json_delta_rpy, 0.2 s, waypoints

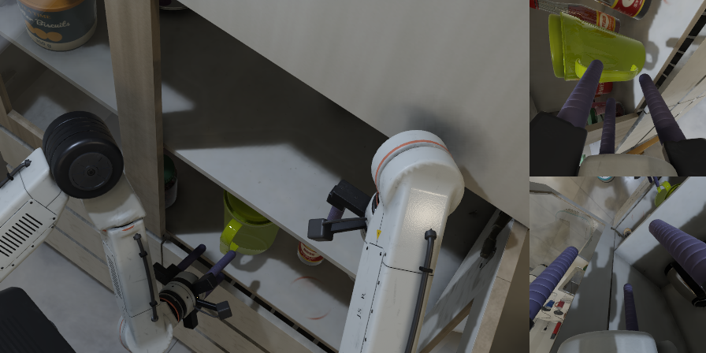R 471 -280 696, 0 0 -100, 0 100 0, 116. L 522 -18 132, 89 -1 -45, -40 -49 -77, 63. Camera 2 -318 1778, 40 18 -90, 57 -81 9

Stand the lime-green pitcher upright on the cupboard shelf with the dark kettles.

{"right": {"position": {"x": 0.4, "y": 0.1, "z": -0.1}, "rotation": {"roll": -0.1, "pitch": 0.0, "yaw": 0.0}}, "left": {"position": {"x": 21.7, "y": 0.4, "z": -10.6}, "rotation": {"roll": 0.0, "pitch": 0.1, "yaw": -0.1}}}
